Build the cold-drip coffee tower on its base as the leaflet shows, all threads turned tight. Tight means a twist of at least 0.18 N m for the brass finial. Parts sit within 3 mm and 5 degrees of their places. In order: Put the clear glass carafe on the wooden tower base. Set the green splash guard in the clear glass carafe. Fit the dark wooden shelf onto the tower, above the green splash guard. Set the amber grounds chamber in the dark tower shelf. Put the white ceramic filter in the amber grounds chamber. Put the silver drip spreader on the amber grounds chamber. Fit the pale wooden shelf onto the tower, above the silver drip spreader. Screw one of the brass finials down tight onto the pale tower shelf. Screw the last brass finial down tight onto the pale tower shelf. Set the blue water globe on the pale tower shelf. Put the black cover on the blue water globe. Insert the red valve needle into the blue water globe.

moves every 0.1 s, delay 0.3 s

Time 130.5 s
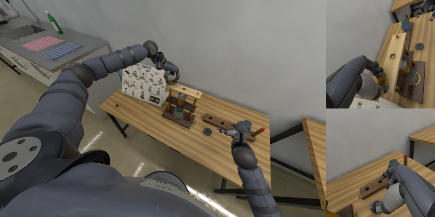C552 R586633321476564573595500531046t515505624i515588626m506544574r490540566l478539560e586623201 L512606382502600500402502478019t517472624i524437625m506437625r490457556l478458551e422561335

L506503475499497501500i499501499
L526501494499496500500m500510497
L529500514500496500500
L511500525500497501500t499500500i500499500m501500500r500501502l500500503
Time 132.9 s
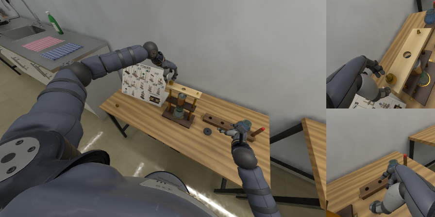C552 R586633321476564573595500531046t515505624i515588626m506544574r490540566l478539560e586623201 L507606388502600500414502449032t517477625i524431626m506431625r490460566l479461559e418559334

L525499472500498500500i501511498
L529500500500498500500i500505499m501509498
L521499522500497500500i500501500m500504499
L500501527499496500500m500501500e510497504
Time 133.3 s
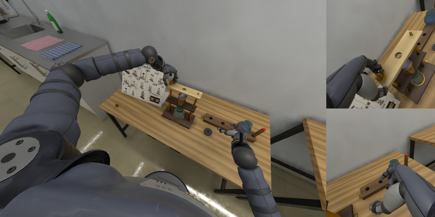C552 R586633320476564573595500531046t515505624i515588626m506544574r490540566l478539560e585623200 L511606375502600500417502444034t515476625i524429626m506424627r490460566l479461559e416559332

L484501526500496500500i500499500
L480499528501496500500
L473500520501496500500t491499499
L462501503501496500500t483494499
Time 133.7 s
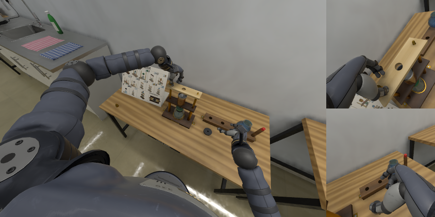C552 R586633321476564573595500531046t515505624i515588626m506544574r490540566l478539560e585623200 L517606382502600500420501441030t518476625i524431625m507431625r490460566l479461559e423559335

L473502486500497500500t486489498
L502500476500497500500t496497499
L523498471500497500500t500499500
L529499465499498500500t503501501e511498505
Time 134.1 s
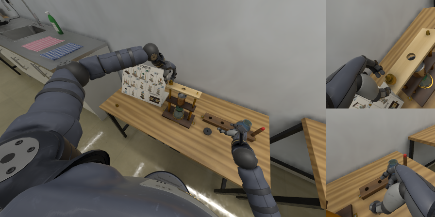C552 R586633321476564573595500531046t515505624i515588626m506544574r490540566l478539560e586623201 L507606387502600500423502436032t518478625i524431625m507431625r490460566l479461559e416558334

L530499476499498501500i502510499
R500499497 L530499504500498500500i500505500m501509498
L517499525500497500500i500501500m500504499
L494501526500496500500m500501500
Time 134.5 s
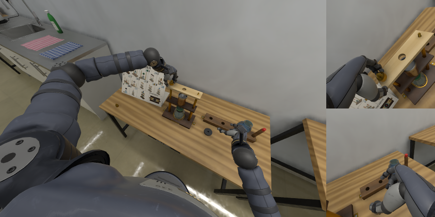C552 R586633320476565573595500531046t515505624i515588626m506544574r490540566l478539560e586623200 L511606377502600501427502432035t514475624i523427626m506422627r490460566l479461559e416558332

L484501518
L487500507
Lt491500499
L495501504t489500499
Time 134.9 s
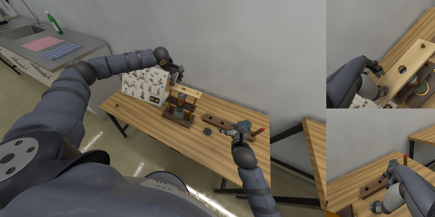C552 R586634321476564573595500531046t515505624i515588626m506544574r490540566l478539560e585623200 L517606383501600500430501428029t518476625i524431625m506431625r490460566l479461559e424559336

Lt488499499
L493501510500499500500t486497499
L486500520500498500500t485495499
L476501518501496501500t484492498
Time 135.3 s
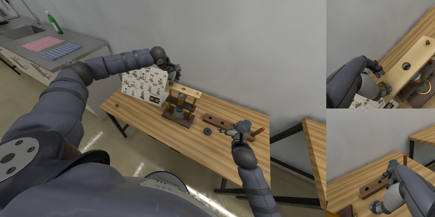C552 R586633321476564573595500531046t515505624i515588626m506544574r490540566l478539560e586623201 L515606384502600500431502428032t523478625i524431625m507431625r490460566l479461559e422559336

L469501497501496500500t488486497e473496490
L478501476500497500500t502496500e472496489
L503498473500497500500t507501501
L524498476500497500500t508502501
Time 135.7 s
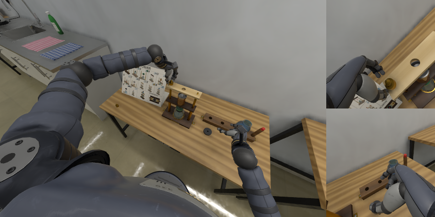C552 R586633321476564573595500531046t515505624i515588626m506544574r490540566l478539560e586623201 L510606389501600501434501425032t509478624i524431625m507431625r490460566l479461559e420559335

L534500473499498500500
L538500477499499500500t502501500i502508499
L534499501499498500500i501509499
L517498524500497500500i500502500m500505498
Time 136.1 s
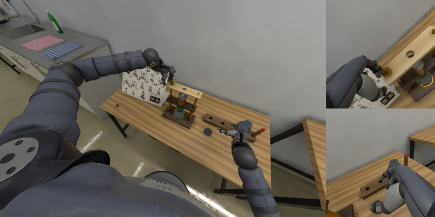C552 R586633321476564573595500531046t515505624i515588626m506544574r490540566l478539560e587623200 L507606381501600502439502421032t513475624i521423626m506431625r490460566l479461559e417558333

L491500526500497500500m500501499e502496501
L475502522500496499500i500499500
L472501521500496499500i500499500
R499499500 L469501513501496501500m500499501
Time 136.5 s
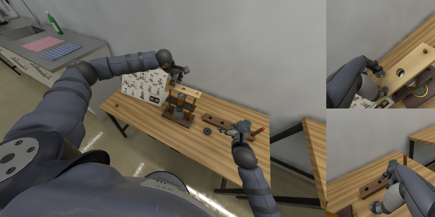C552 R586633321476564573595500531046t515505624i515588626m506544574r490540566l478539560e585623202 L519606382501600501442501419029t515476624i524432625m506431625r490460566l479461559e426559338

R498500502 L465502493501496501500t485492500
L479503478500497500500t491491499
R500500500 L507501477500497500500t498497500
L529498480500497500500t501500500e519499508
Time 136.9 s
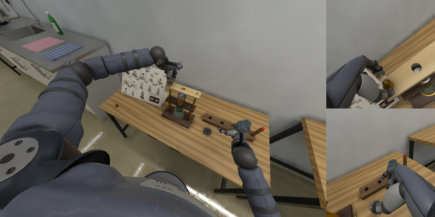C552 R586633321476564573595500531046t515505624i515588626m506544574r490540566l478539560e585623202 L509606389501600501447502416037t520483625i524431625m506431625r490460566l479461559e420558336

L538498477499497500500
L538499483499498500500i501508499
L529499509500498500500i500506499m501508498
L511499528500497500500i500501500
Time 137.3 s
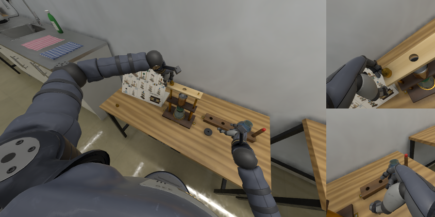C552 R586633321477564573595500531046t515505624i515588626m506544574r490540566l478539560e587623200 L508606380502600502452502412033t513475624i522423626m506430626r490460566l479461559e419559333

L488500524500497500500
L473501516500497500500
L469500515500496500500e481497495
L468501509501496500500e477497493
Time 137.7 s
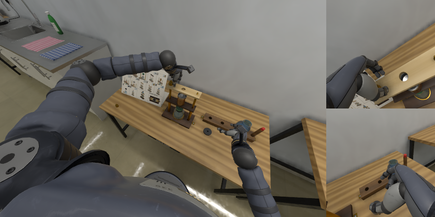C552 R586633321476564573595500531046t515505624i515588626m506544574r490540566l478539560e585623201 L519606383501600501456501410029t515476624i523432625m506431625r490460566l479461559e429559338

R498500502 L466501489501496500500t489494499m500499500e471497490
R497500503 L483502475500496500500t491491498
L511500479500496500500t498497500
L533499484500497500500t499500500
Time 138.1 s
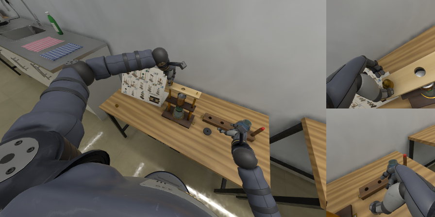C552 R586633321476564573595500531046t515505624i515588626m506544574r490540566l478539560e585623202 L508606388501600501461502408036t520483625i523431625m507431625r490460566l479461559e421559336

L541499483499498500500
R503501499 L538499489499498500500i501508499
L526499514500498500500i501505499m500508498
L505498530500497500500i500501500e516497504
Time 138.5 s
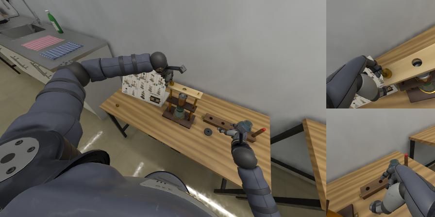C552 R586633321476564573595500531046t515505624i515588626m506544574r490540566l478539560e586623200 L509606380502600502467502406033t514475624i522423626m507430625r490460566l479461559e422559335

L483500522500496500500m500501500e493495499
L470501512500496500500i500499500
L468501510500497500500t499500500
L467501504501496501500
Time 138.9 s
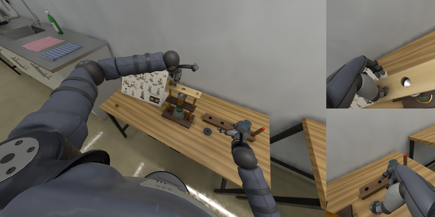C552 R586633321476564573595500531046t515505624i515588626m506544574r490540566l478539560e585623201 L519606384501600501471501404030t514476624i524432625m506431625r490460566l479461559e432559339

R497499501 L469502484501496501500t488493500
L486502473500496500500t491492499
R499500501 L514500480499497500500t498498500
R503500499 L535498490500497500500e531499510
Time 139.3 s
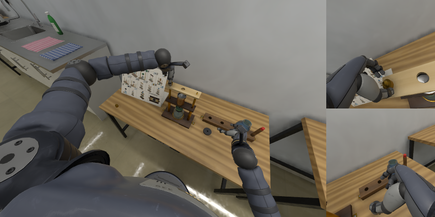C552 R586633321476564573595500531046t515505624i515588626m506544574r490540566l478539560e585623201 L507606387501600501476501403037t521482625i524431625m506431625r490460566l479461559e423559337

R504501499 L543499489500497500500t502500500e536500510
R504501499 L543499494499499499500t501500500e537499509
L528500516499499500500i501507499
L504499529500497500500i500502500m500506499
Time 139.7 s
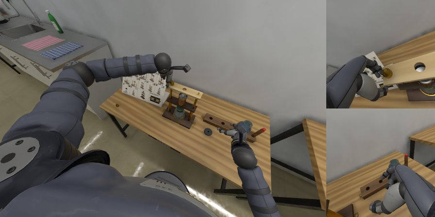C552 R586633321477564573595500531046t515505624i515588626m506544574r490540566l478539560e587623201 L509606380500600502484502401032t514476625i521427626m506431625r490460566l479461559e426559336

L480500519500497499500m500501500
R496499502 L472501503500497499500i500499500
L482500490
L491501487t492501500
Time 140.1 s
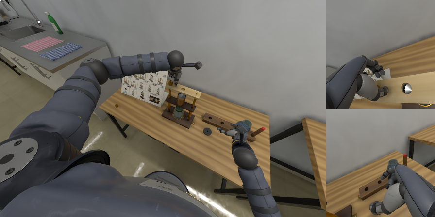C552 R586633321476564573595500531046t515505624i515588626m506544574r490540566l478539560e585623201 L518606385500600501487501401029t515476625i524431625m506431625r490460566l479461559e435559339

L495500493t490501500
L498500498
L501500500t500501500
L502500500t501500500
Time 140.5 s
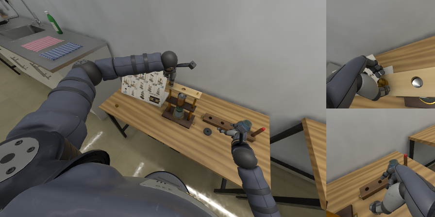C552 R586633321476564573595500531046t515505624i515588626m506544574r490540566l478539560e585623201 L512606383501600501490501401030t517475625i524431625m506431625r490460566l479461559e429560338

Lt501494500i500504500m500505500
L499500500499500500500t501494500
Lt501494500i500504500m500506500
Lt500500499i500504500m500506500
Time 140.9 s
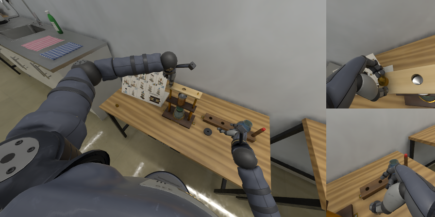C552 R586633321476564573595500531046t515505624i515588626m506544574r490540566l478539560e586623200 L512607382501600501490501401030t514476625i524430625m506431625r490460566l479461559e429560337

Li500504500m500503499
Li500504500m500500499
L500500499500504499500i500505500
L500500499500511499500t500495499i499502499m500503499
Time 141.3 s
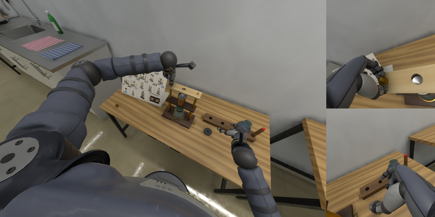C552 R586633321476564573595500531046t515505624i515588626m506544574r490540566l478539560e586623201 L512606382501600500489500401022t515473625i524435625m506436626r490460566l479461559e429560337

L499500499500517500500t502482495i498507497m499510496r500500498l500500498
L500500499500520500500t502475492i497511495m499513495r500500497e488497497
L500500499500520500500t502475491i498513495m499512495l501500497
L500499500500520500500t501477493r500500497
